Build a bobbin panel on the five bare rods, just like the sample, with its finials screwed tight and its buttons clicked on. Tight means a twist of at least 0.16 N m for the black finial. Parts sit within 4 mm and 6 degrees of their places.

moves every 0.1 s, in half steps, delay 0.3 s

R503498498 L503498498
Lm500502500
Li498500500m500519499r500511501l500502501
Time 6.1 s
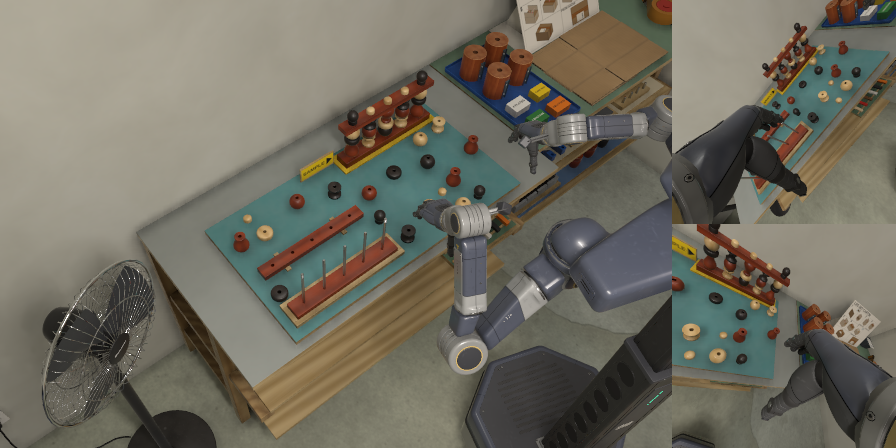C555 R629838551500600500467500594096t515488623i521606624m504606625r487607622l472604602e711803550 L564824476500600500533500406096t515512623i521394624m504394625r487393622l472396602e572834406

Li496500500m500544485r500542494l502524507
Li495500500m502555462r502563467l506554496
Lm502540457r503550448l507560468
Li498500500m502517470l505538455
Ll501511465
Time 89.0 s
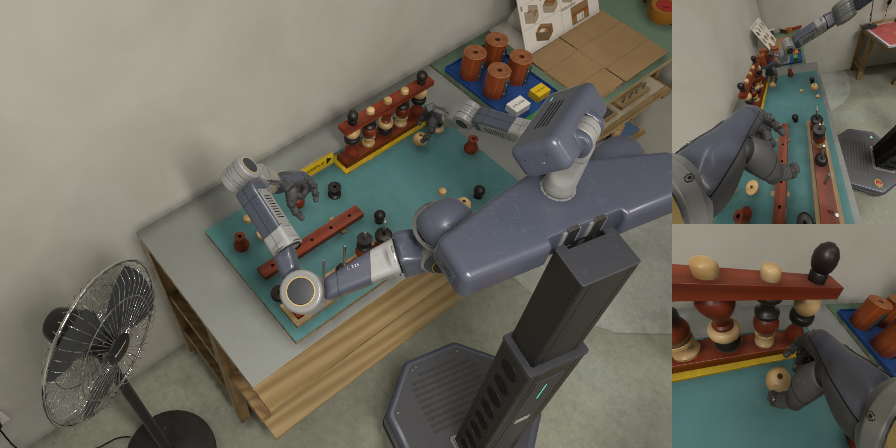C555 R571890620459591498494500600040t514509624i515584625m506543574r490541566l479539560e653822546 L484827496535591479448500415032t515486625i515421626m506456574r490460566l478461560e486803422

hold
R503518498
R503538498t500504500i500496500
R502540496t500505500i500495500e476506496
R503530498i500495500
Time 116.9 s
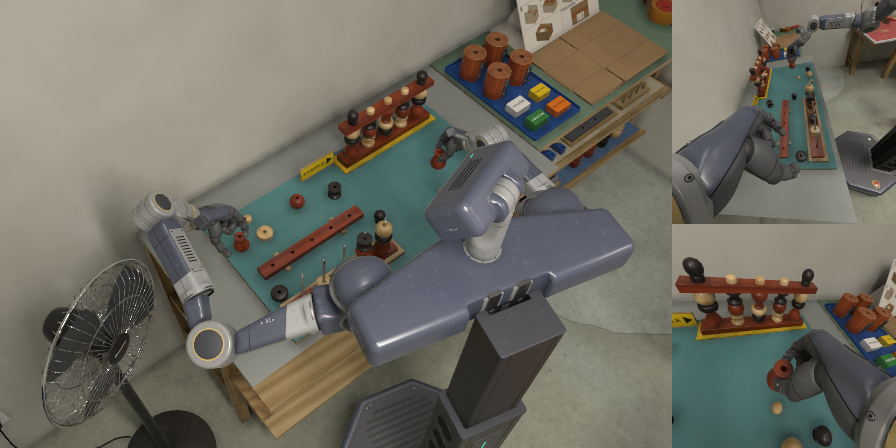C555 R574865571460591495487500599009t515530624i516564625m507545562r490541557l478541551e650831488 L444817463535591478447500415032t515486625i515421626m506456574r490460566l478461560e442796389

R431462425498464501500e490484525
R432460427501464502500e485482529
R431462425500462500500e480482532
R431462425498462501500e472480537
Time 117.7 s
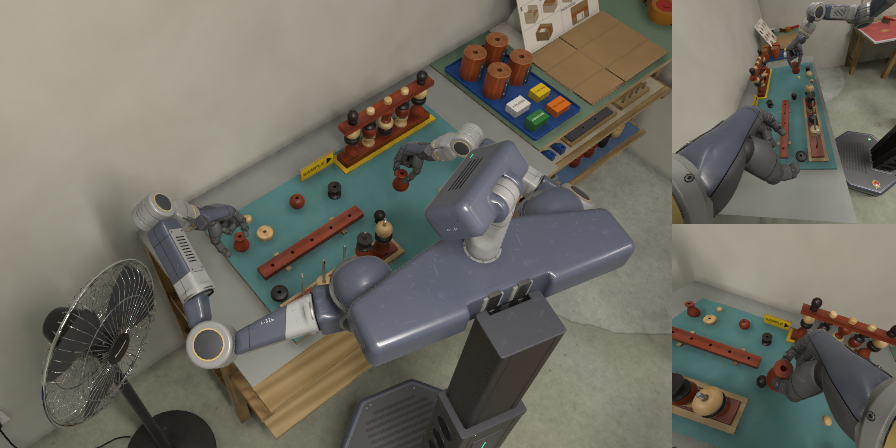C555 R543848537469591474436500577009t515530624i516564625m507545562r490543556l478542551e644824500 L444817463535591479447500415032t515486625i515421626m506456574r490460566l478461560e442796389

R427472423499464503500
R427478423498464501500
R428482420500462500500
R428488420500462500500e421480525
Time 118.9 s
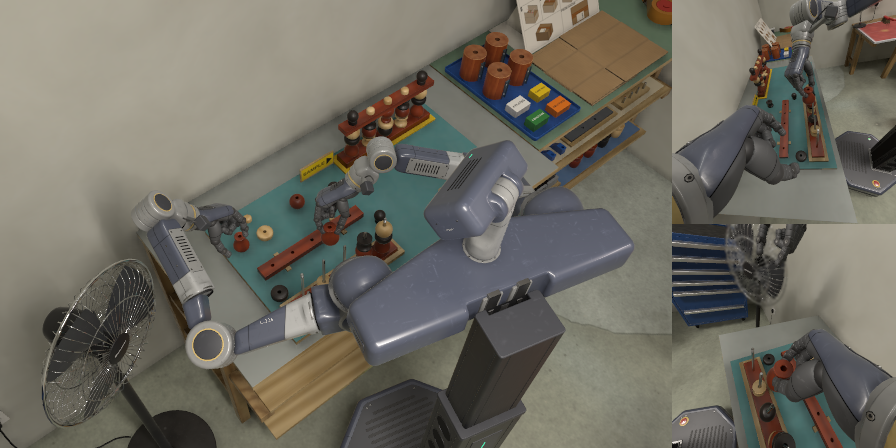C555 R494840484500591459400500501009t515530624i516564625m507545562r490543556l478542551e593812514 L444817463535591478447500415032t515486625i515421626m506456574r490460566l478461560e442796389

R469508463501484502500
R484504479501492502500
R495504492500496500500
R501502497
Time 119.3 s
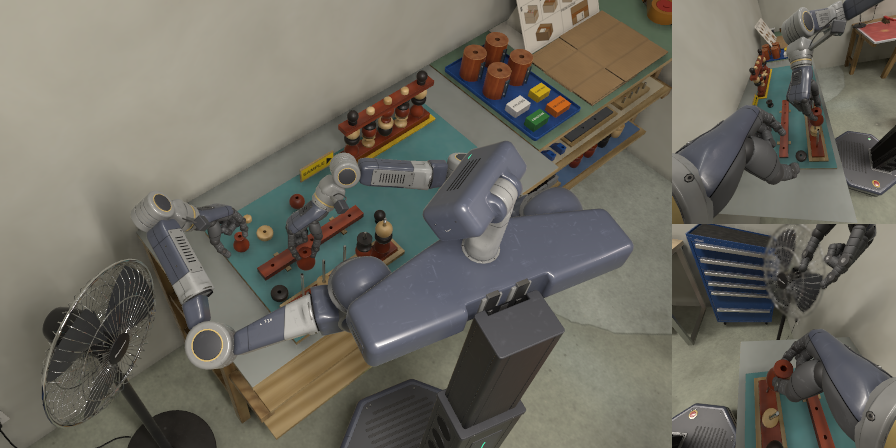C555 R481842470509591460402500480009t515530624i516564625m507545562r490543556l478542551e577811508 L443817463535591479447500415032t515486625i515421626m506456574r490460566l478461560e442796389

hold
hold
hold
hold
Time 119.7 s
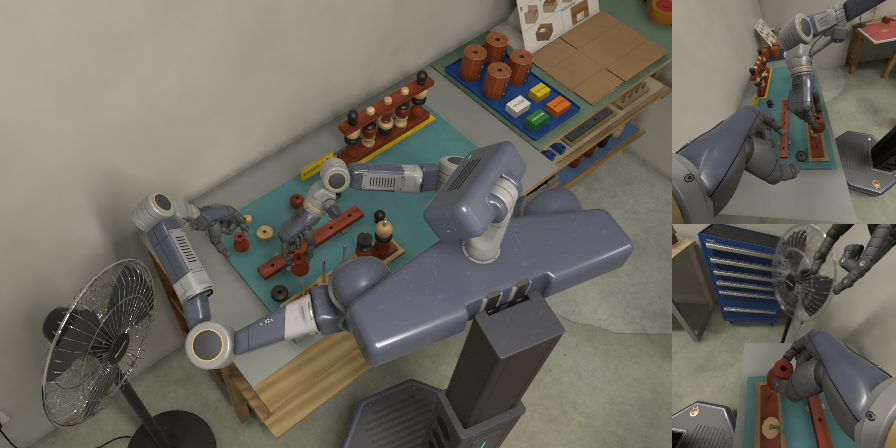C555 R479843468510591461403500477009t515530624i516564625m507545562r490543556l478542551e575811507 L444817463535591479447500415032t515486625i515421626m506456574r490460566l478461560e442796389

R506498498
hold
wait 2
R506508498499500506500
R509518499
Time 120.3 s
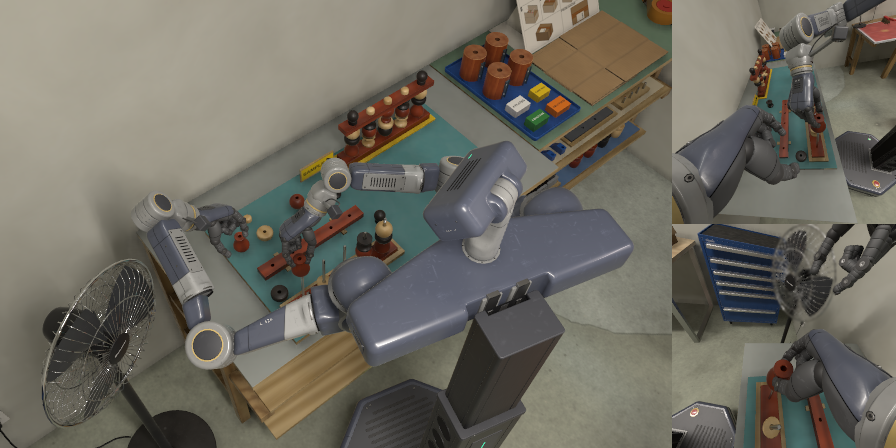C555 R480843468510591461403500477009t515530624i516564625m507545562r490543556l478542551e576811507 L444817463535591479447500415032t515486625i515421626m506456574r490460566l478461560e442796389

R509522499498500504500
R504520500499500503500
R503530498
R503544498e500514493
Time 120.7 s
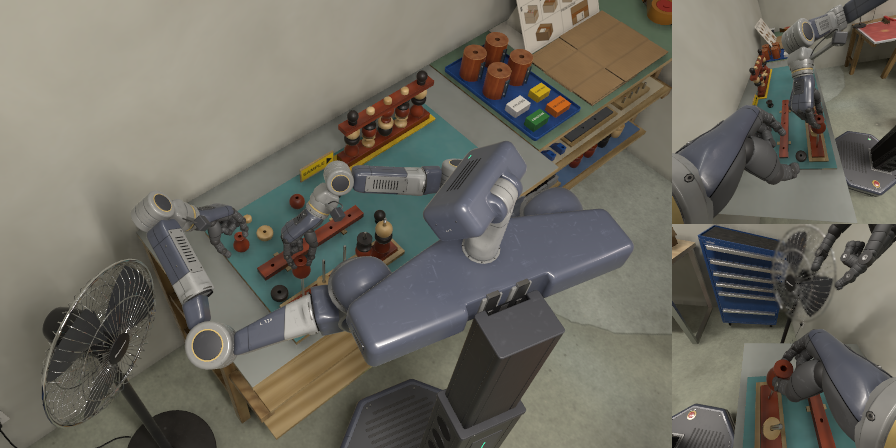C555 R481847468507591459403497477009t515530624i516564625m507545562r490543556l478542551e578814507 L444817463535591479447500415032t515486625i515421626m506456574r490460566l478461560e442796389

R503562498e502522489
R503576501e503530482
R502584499e501534476
R503584498e498534475
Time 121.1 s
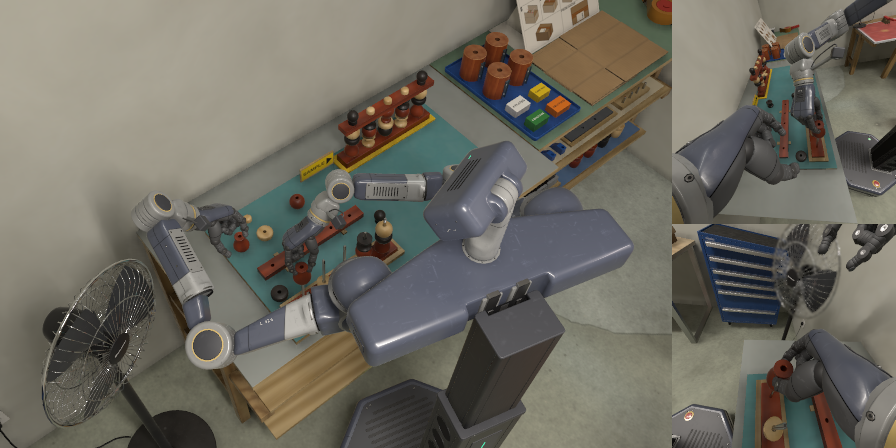C555 R480859468507591460403497477009t515530624i516564625m507545562r490543556l478542551e579818505 L444817463535591479447500415032t515486625i515421626m506456574r490460566l478461560e442796389

R503580498e497530476
R502570499e495524477
R502552499e495516482
R504534500t503513496i501487496
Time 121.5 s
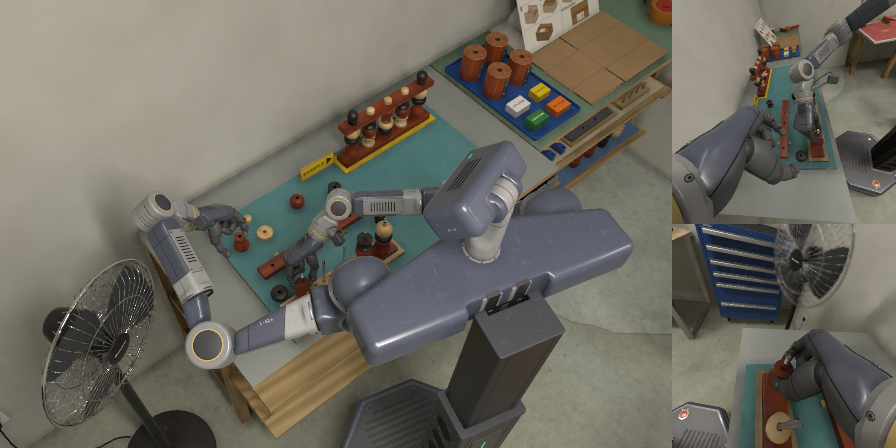C555 R480876468507591459403497477009t515530624i516564625m507545562r490543556l478542551e579826500 L444817463535591479447500415032t515486625i515421626m506456574r490460566l478461560e442796389

R503516498t501504499i500495499
R502506499t499499500i500501500
Rt499498500i501502500
Rt499497500i500503500
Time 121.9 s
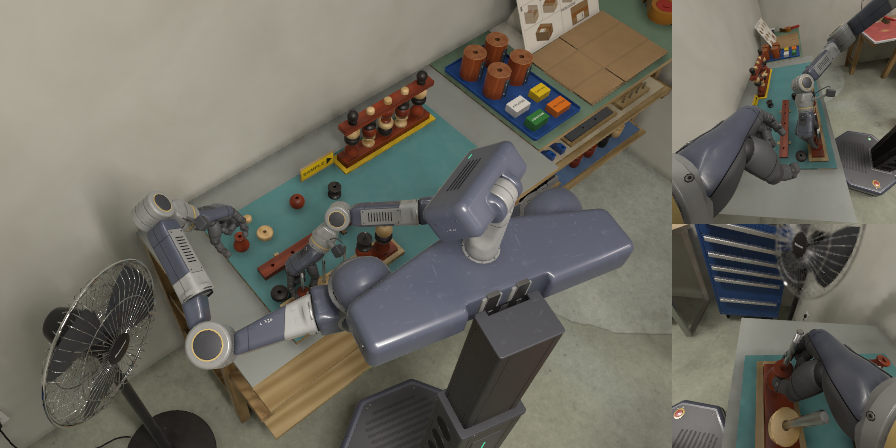C555 R480885468507591460403497477010t516530624i516564625m507545562r490543556l478542551e579829497 L444817463535591479447500415032t515486625i515421626m506456574r490460566l478461560e442796389

Rt500497500i501504500
Rt500492500i500508500m500499505r500498504l501498502
Ri499506500m500498507r500499504l500499503
Ri499504500m500499508r500498507l501498505 L503498498
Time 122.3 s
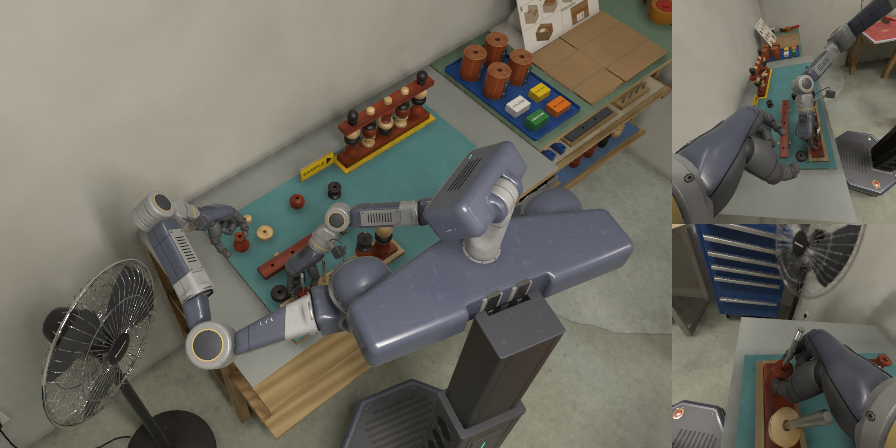C555 R480885468507591460403497477015t515526624i516568625m507545562r490543556l478542551e579829497 L444817463535591479447500415032t515486625i515421626m506456574r490460566l478461560e442796389

Rm500500506l500499504
Rm500500505r500500503l500500502 Le497474492
Rr500500502l500500502 Le496446483
Rr500500502 Le498440485
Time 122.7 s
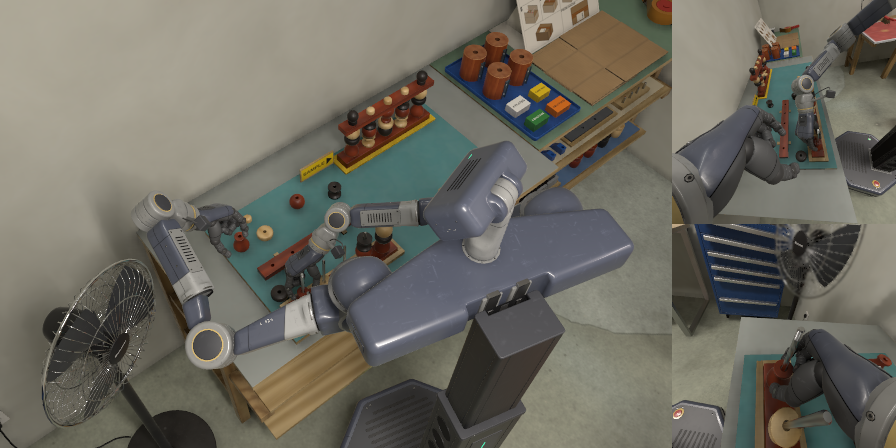C555 R480885468507591460403497477024t515520624i516574625m507543571r490540563l478540556e579829497 L444817463535591479447500415032t515486625i515421626m506456574r490460566l478461560e442796389

Le498440489
Rr500500502l501500501 Le501438494
Le503434498
Rl500500501 Le504442502
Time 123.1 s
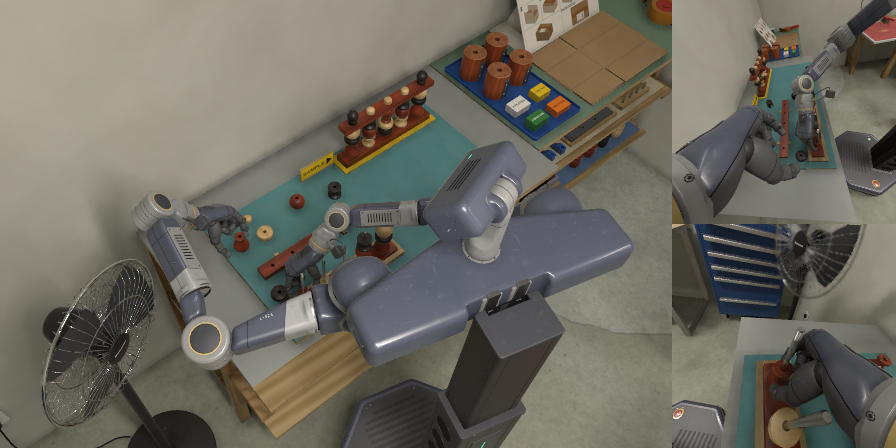C555 R480885468507591460403497477024t515519624i516574625m507543574r490541565l478539558e579829497 L444817463535591478447500415032t515486625i515421626m506456574r490460566l478461560e442783386

hold
hold
hold
R504472500 L506476501500496500500
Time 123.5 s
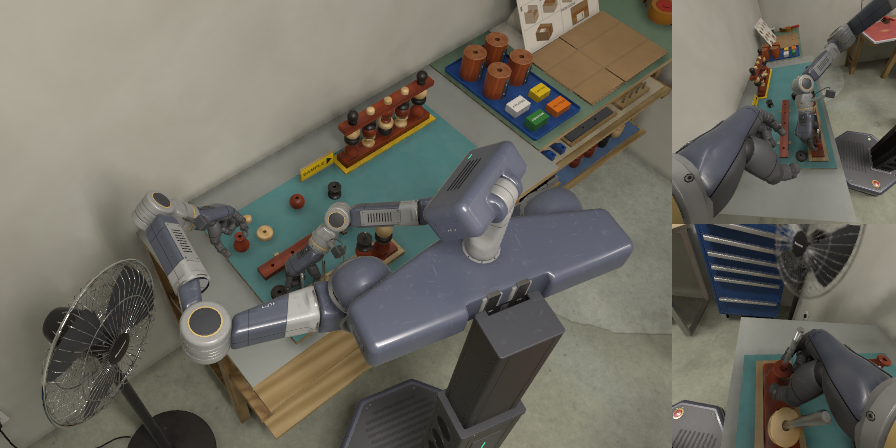C555 R480885468507591460403497477024t515519624i516574625m507543574r490541566l478539559e579829497 L444817463535591478447500415032t515486625i515421626m506456574r490460566l478461560e443772385

R504450500 L508458502501494502500
R504462500 L507468500499496503500
L506488498e496516505
R502496499 L504498500500498500500t500497500i500503500e493536504
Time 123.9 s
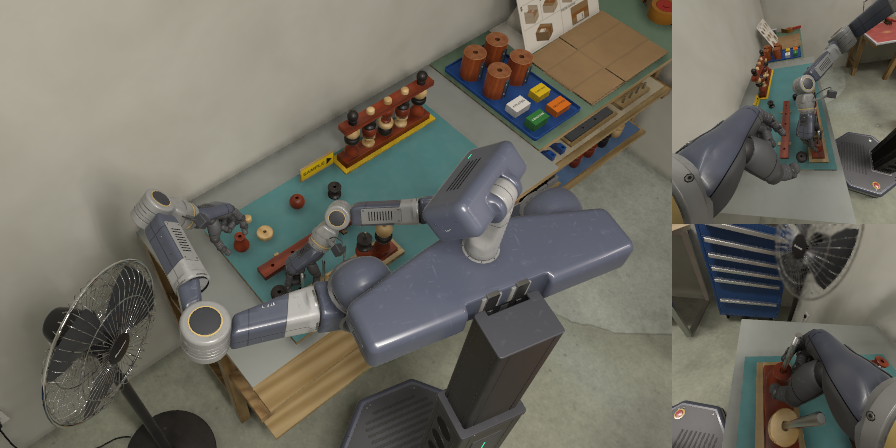C555 R480879468507591460403497477024t515519624i516574625m507543574r490541566l478539559e579827498 L444812464535591480449500414032t515486625i515421626m506456574r490460566l478461560e444770384

R500462500 L509512504501488502500t500495500i500505500e500530488
R501416502 L518528510499472506500t500495500i500506500e508516471
R506394501 L526540512497464507500t500495500i500506500e512508464
R510390501 L529552512500464507500t500496500i500507500e514510463
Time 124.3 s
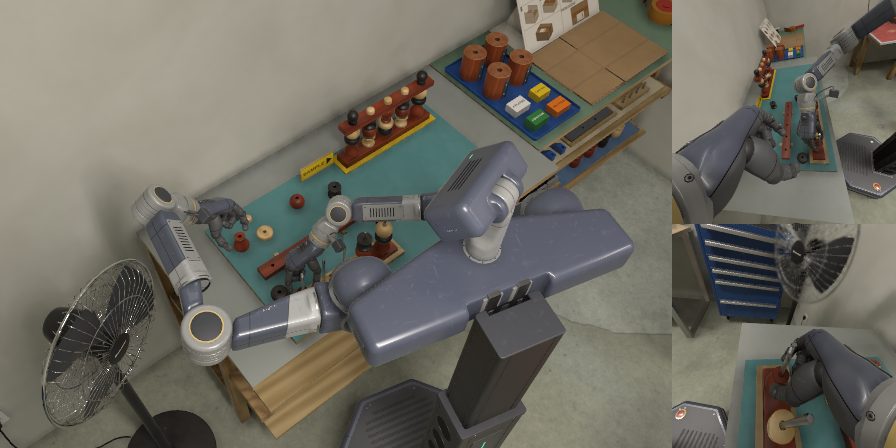C555 R480875468507591460403497477024t515519624i516574625m507543574r490541566l478539559e579826500 L445812464535592481453500412029t515483625i515423626m506456574r490460566l478461560e443775383

R517392508500504500500 L526562514500464507500t500496500i500507500e513512468
R528398518500510500500e520458535 L523568514498464508500t500495500i500507500e512510474
R548414526499516498500e545468537 L523570514498464508500t500495500i500507500e511506476
R569430537499522498500e568482535 L525570513500464507500t500495500i500507500e508502483
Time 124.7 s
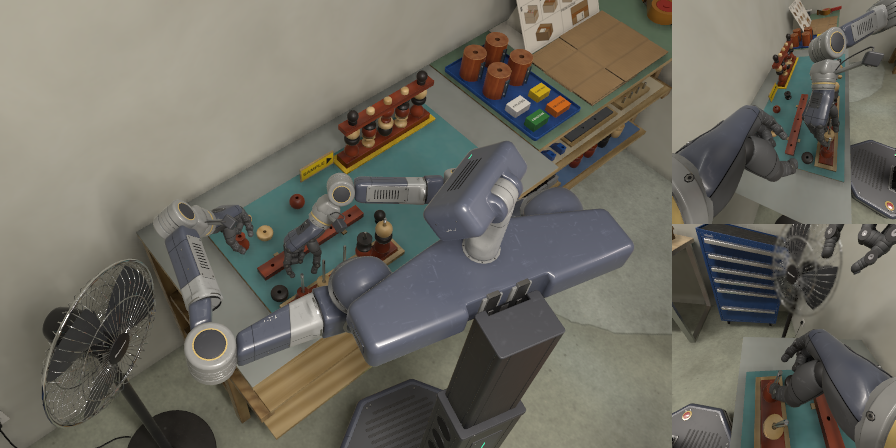C555 R482851469506591460402497478024t516519624i516574625m507543574r490541566l478539559e580817507 L450824468534593489479496402019t515478625i515431626m506456574r490460566l478461560e446777375

R585452543499528498500e588498527 L524570511501464509500t500495500i501507500e506494491
R595474548499532498500e602510518 L521570510499464510500t500495500i501507500
R596494550499534498500e608520505 L518570510498462508500t500495500i501507500
R594506551499532498500e609524492 L518572510498462508500t500494500i501507499
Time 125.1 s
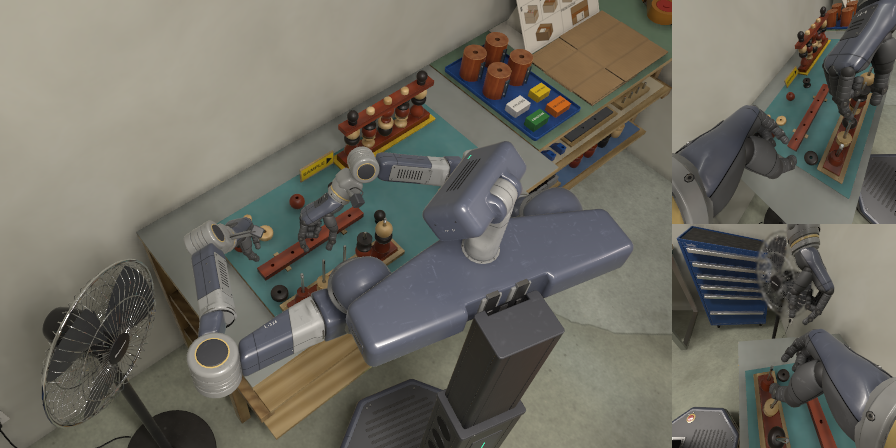C555 R498835479498591459400498499024t516519624i516574625m507543574r490541566l478539559e595812514 L455842472530595498510494401008t515471625i516441626m506456574r490460566l478461560e448777371

R586512545499528498500e596522484 L515564509500468507500t500494500e485464550
R574512538499526498500e581520479 L514554507502474506500t500494499i500503499e486512530
R569510534501524497500e575518476 L514550503500474504500t500494500
R578508540501526497500e580520465 L511558502500470507500t500495500
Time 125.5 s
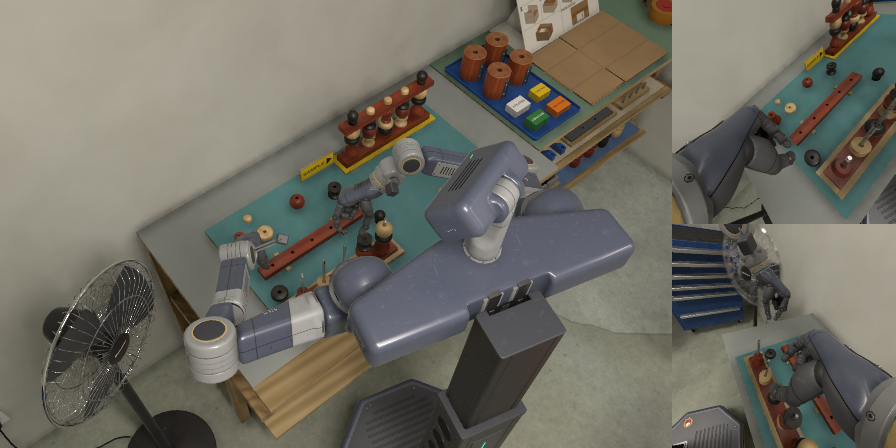C555 R515835489490591460402498520024t516519624i516574625m507543574r490541566l478539559e619817513 L458856474525597503533494406000t515465625i517449625m506456574r490460566l478461560e446769378

R590512547499530498500e590522452 L509568506499464510500t500495500
R595512548499532498500e591520442 L510572508499462510500t500496499i501504499l501500499
R595512548501532497500e582518438 L510572508498462508500t500495498i501506498m500500498r500500498l501499498
R578510540502526499500e560514445 L509572506498464508500m500500497r500500497l501500497
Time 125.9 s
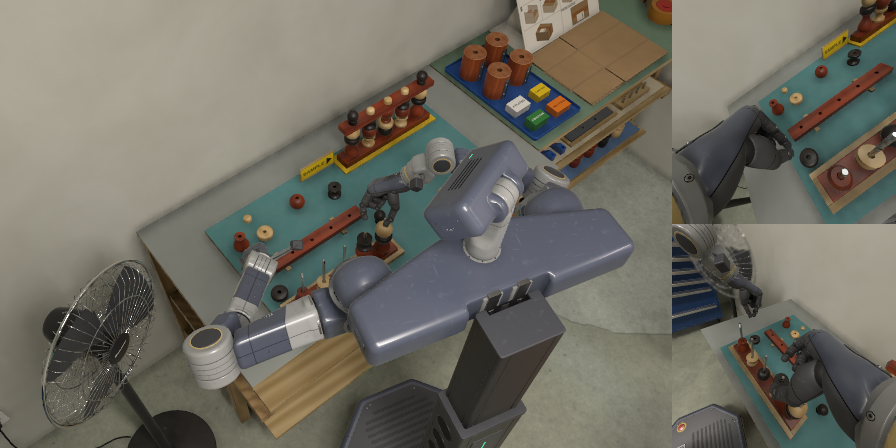C555 R532838498482591463409499541024t516519624i516574625m507543574r490541566l478539559e638822505 L460870475520598508554496416000t515461625i517448626m506456574r490460566l478461560e446792377

R554508529499518498500 L510570505498468508500m500500497r500500497
R529504515499510498500 L507556503498474508500m500500497r500499498l500500498
L504538502499482506500m500500497r500499498l500499498
L503524501499490503500
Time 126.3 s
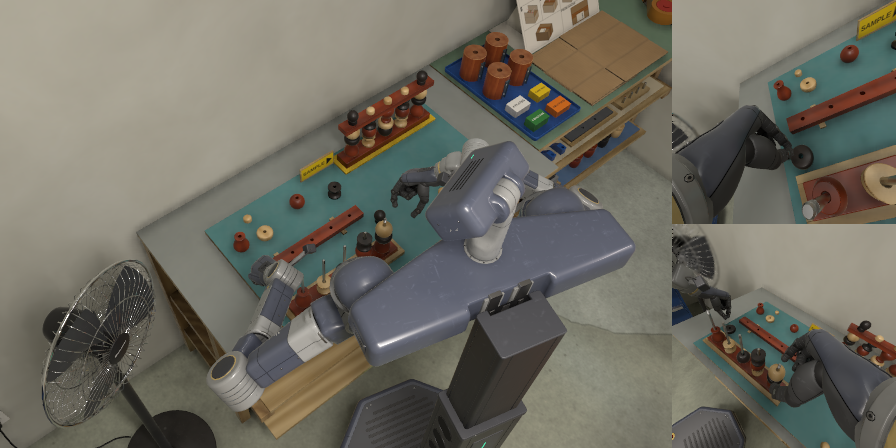C555 R549840507476591467419500559024t516519624i516574625m507543574r490541566l478539559e652826493 L462886477512599511574498433000t515460625i517449625m506456572r490460563l479461557e454819379

L502514499i501504499
L502506499m500500499r500499499
hold
hold
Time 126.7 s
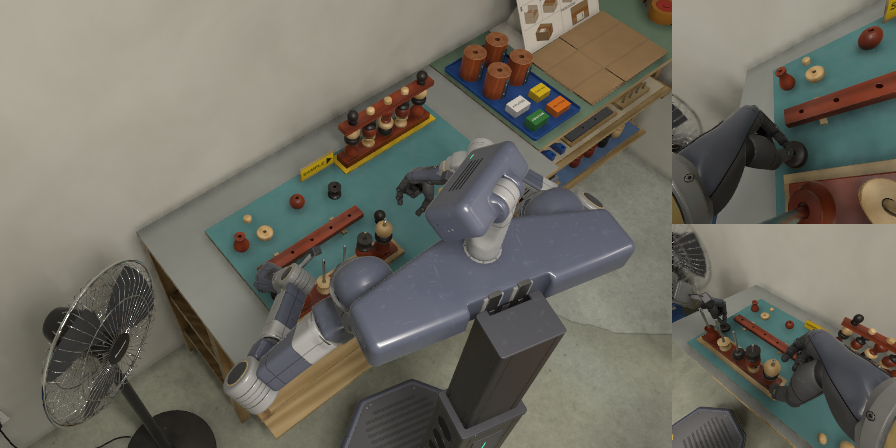C555 R550841508476591467420500560024t516519624i516574625m507543574r490541566l478539559e653826492 L463893478509599511580500440000t515460624i517449625m506456569r490459561l479460555e459826381

Lt500496498
L501498497
hold
R499500498
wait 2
R502498499 Li500503499
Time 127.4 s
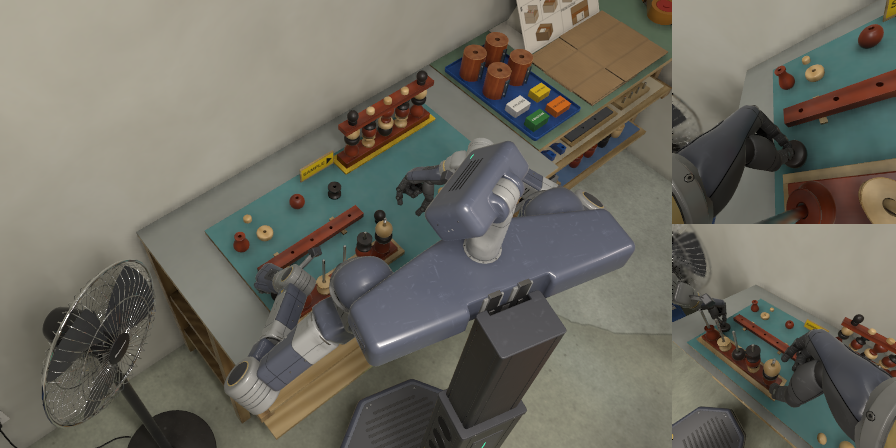C555 R549841508476591467420500560024t516519624i516574625m507543574r490541566l478539559e653826492 L463893477509599511580500440000t515461624i517450625m506456568r490458561l479460555e459826381

Lt500496499
L502504499500498500500
L502516496i501503499
L504522495e504506502
L502518496e502502503
L502510499e502504503
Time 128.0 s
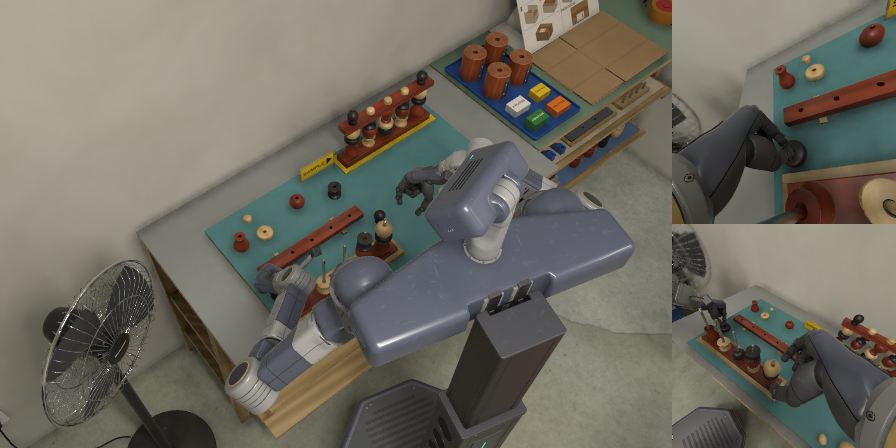C555 R549840508476591467420500560024t516519624i516574625m507543574r490541566l478539559e653826492 L463895477509599511581500441000t515461624i517450625m506456568r490458561l479460555e460827381

Lt501492497i501507497e501504502
L497508499t502488495i502512495m500500498r500500498l500499498
L489508502m500500497r500499497
L484506505i502510496m500500497l500499498
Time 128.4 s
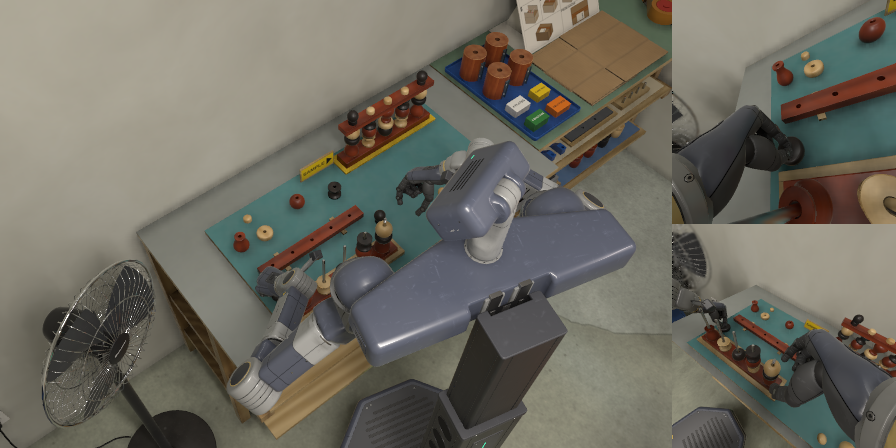C555 R550840508475591467420500560024t516519624i516574625m507543574r490541566l478539559e653826492 L463896477509599511580500441000t514460624i518450625m506456568r490458561l479460555e460827381

L484506505m500500497r500499498l500499498
L483506504i500510495m500499498r500499498l500499498
L483506504i499510496
L483504504t502487496m500499499
